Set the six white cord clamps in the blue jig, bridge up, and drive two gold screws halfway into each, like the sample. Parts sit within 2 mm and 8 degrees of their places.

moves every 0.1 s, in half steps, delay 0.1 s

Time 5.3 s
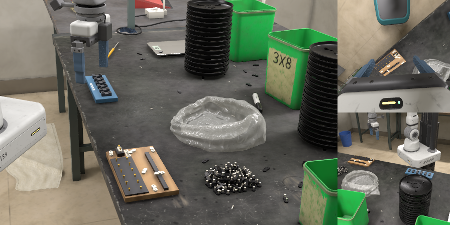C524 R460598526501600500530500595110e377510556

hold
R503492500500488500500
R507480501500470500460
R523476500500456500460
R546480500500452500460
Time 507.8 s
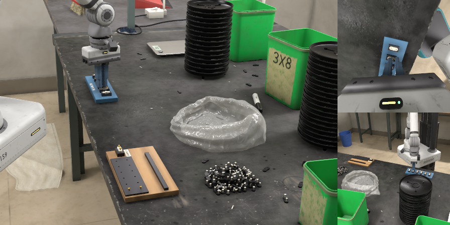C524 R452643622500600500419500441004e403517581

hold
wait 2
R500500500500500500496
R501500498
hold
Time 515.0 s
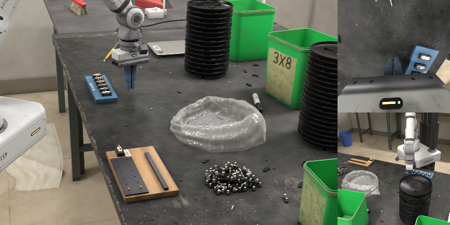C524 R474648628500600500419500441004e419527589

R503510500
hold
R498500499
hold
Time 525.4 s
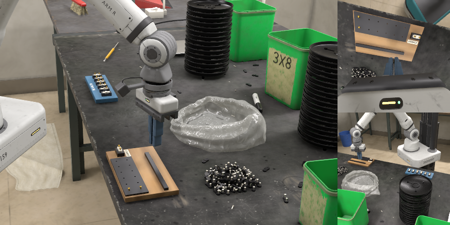C524 R498638512500600500450499586004e427528537

R504522478498532499500
R501518488500520500500
R501510496500510500500
hold
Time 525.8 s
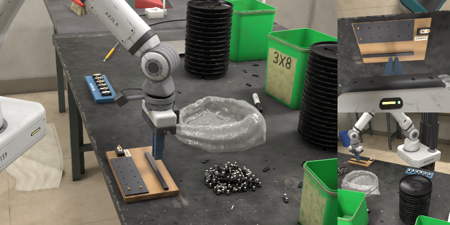C524 R499642508500600500468500595004e429530535

hold
hold
R499506502
R499512502
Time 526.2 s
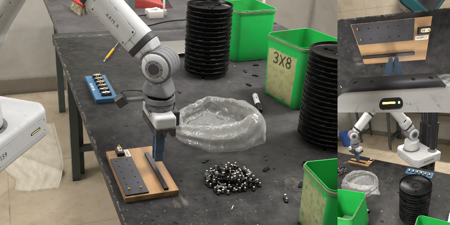C524 R499642508500600500469500595004e429530535

R500514500
R500512500
R500510500
R500508500
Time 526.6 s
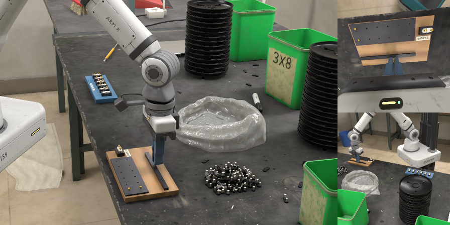C524 R499645508500600500469500595004e430531535

hold
R498502499
R496500499
R494500498
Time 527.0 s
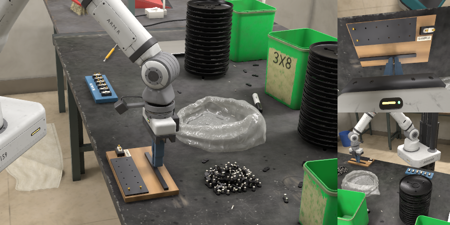C524 R499646508500600500469500595004e431531535

R494498498
R496498499
R497498500
R497498500
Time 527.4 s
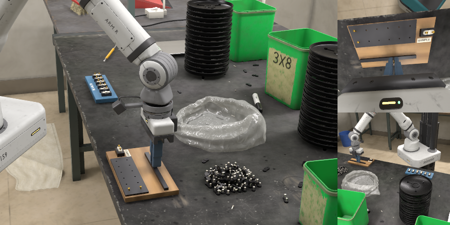C524 R498646508500600500469500595004e430530535

R496498499
R496498499
R497498498
R497498498
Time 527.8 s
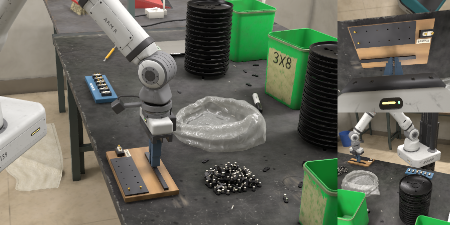C524 R498646508500600500469500595004e429530535

R496498499
hold
R497498500
hold
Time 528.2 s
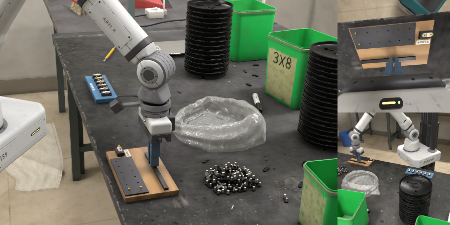C524 R497645507500600500469500595004e429530535

R498498499
R498500499
hold
hold
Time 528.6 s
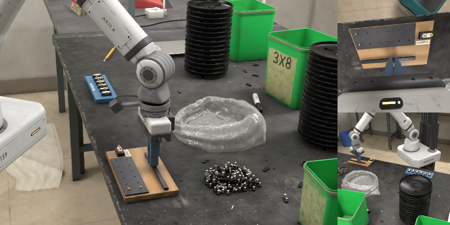C524 R497645507500600500469500595004e429530535

R496486499
R489472494
R468470485
R450482476
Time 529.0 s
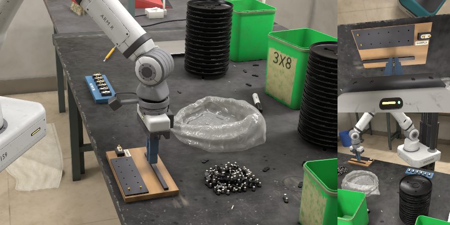C524 R495642506500600500469500595004e425527535

R446492476
R453502479
R468508485
R482510491
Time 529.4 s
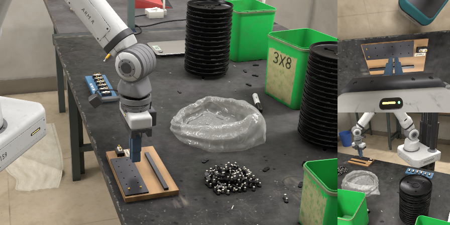C524 R484641502500600500469500595004e419524534

R492506497
hold
hold
R500506500
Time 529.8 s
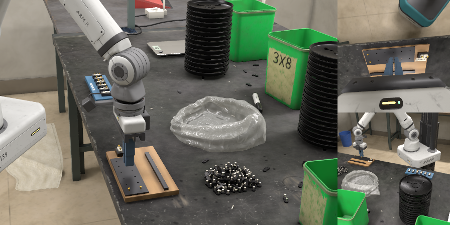C524 R483642501500600500469500595004e419524534

R500512500
R500514500
R500512500
R500510500
